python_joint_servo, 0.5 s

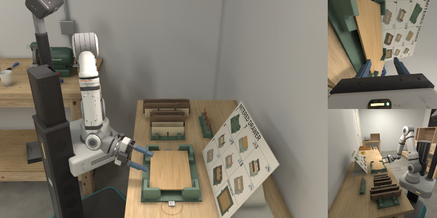R joints 115 19 143 110 65 -79, 60 -451 929, 59 -75 -30, 27 -17 95, 66. Torso joints 400. Camera -509 -1266 1717, 55 68 -48, 78 -62 1
arm.servo_j([2.006, 0.324, 2.504, 1.924, 1.137, -1.371])
arm.gripper.move(0.066)
torso.move(0.400)

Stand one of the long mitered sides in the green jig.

arm.servo_j([1.955, 0.147, 2.417, 1.669, 0.910, -1.076])
